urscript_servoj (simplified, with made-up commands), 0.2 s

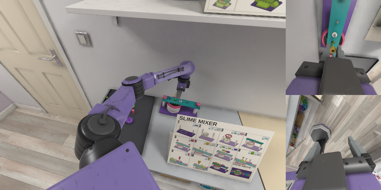R joints 170 -19 -34 129 44 -65 -31, 347 -376 365, 0 0 -100, 0 -100 0, 94. L joints 65 47 120 56 -75 -109 -9, 608 437 167, 0 0 -100, -76 -66 0, 23. Torso joints 815. Base. Head 58 46. Camera 92 68 772, 37 59 -72, 85 -53 0
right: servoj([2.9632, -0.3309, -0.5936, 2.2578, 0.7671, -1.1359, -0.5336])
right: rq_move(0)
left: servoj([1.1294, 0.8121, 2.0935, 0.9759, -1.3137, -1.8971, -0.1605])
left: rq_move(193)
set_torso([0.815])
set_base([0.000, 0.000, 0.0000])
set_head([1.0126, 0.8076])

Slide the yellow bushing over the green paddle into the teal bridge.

right: servoj([2.9640, -0.3313, -0.5937, 2.2587, 0.7670, -1.1358, -0.5340])
left: servoj([1.1100, 0.8031, 2.0807, 0.9561, -1.3374, -1.8444, -0.1927])
left: rq_move(227)
set_base([0.000, 0.000, -0.0001])
set_head([1.0106, 0.8077])
